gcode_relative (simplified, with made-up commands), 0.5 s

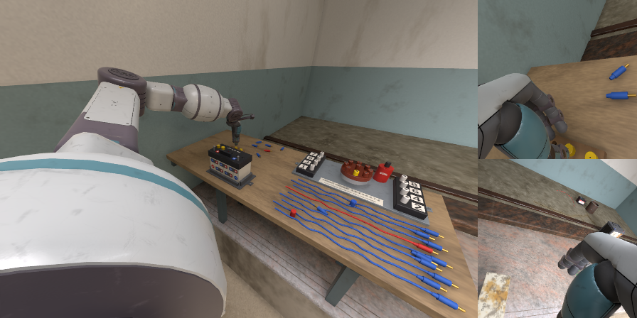R 805 -215 359, 0 0 -100, 100 -1 0, 119, tips 21 -14 152, 30 130 154, 6 130 155. L 491 955 70, 0 0 -100, -26 -96 0, 17, tips 21 -39 153, 34 -76 154, 9 -76 154. Base. Head 70 31. Camera 193 85 496, 29 80 -52, 94 -34 0

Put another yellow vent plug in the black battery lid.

T2 G91 G1 X-0.2 Y-0.5 Z-20.1 A0.2 B0.5 C0.0 S21.8
T2 M100 (thumb) 0.1 2.1 0.0
T2 M100 (index) 0.0 -3.7 0.0
T2 M100 (middle) -0.5 -2.2 0.3
